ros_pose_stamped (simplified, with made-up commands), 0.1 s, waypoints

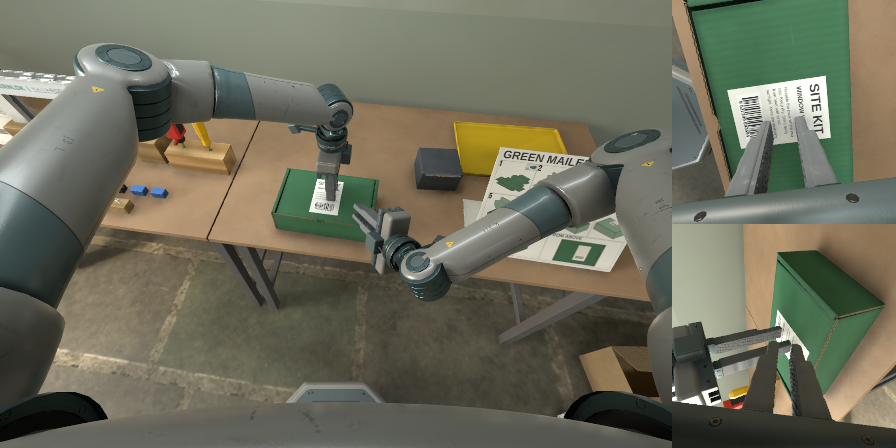R 558 -58 145, 82 37 -44, -50 8 -86, 14. L 658 9 100, 0 1 -100, 99 -16 0, 27. Base. Head 0 56. Camera 130 -2 739, 55 0 -83, 0 -100 0
right_pose: {position: {x: 0.5583, y: -0.0580, z: 0.1446}, orientation: {x: -0.639, y: 0.557, z: -0.224, w: 0.481}}
right_gripper: {position: 0.0142}
left_pose: {position: {x: 0.6584, y: 0.0085, z: 0.1004}, orientation: {x: -0.762, y: -0.647, z: -0.002, w: 0.002}}
left_gripper: {position: 0.0267}
base: {forward: 0.0000, left: 0.0000, turn_left: 0.000}
head: {pan: -0.001, tilt: 0.978}

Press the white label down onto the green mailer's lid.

right_pose: {position: {x: 0.5573, y: -0.0574, z: 0.1449}, orientation: {x: -0.636, y: 0.558, z: -0.231, w: 0.481}}
left_pose: {position: {x: 0.6383, y: 0.0129, z: 0.0852}, orientation: {x: -0.760, y: -0.650, z: 0.001, w: -0.001}}
base: {forward: 0.0000, left: -0.0002, turn_left: -0.001}
head: {pan: -0.001, tilt: 0.977}
